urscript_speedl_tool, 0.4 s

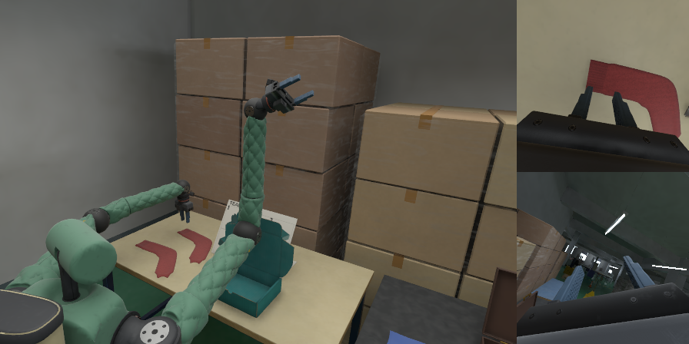R 152 23 1110, 75 -45 -48, -65 -59 -47, 72. L -397 833 1766, 5 100 6, 79 0 -61, 37. Base. Camera 926, 1 28 96, 100 -5 0

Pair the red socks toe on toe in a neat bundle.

speedl(in_tool([0.128, 0.034, -0.178, -0.95, 0.24, -0.60]), a=5) # right
rq_move(95) # right
speedl(in_tool([0.013, -0.036, 0.040, -0.02, 0.01, 0.07]), a=5) # left
rq_move(170) # left
set_base([0.000, 0.000, 0.000])
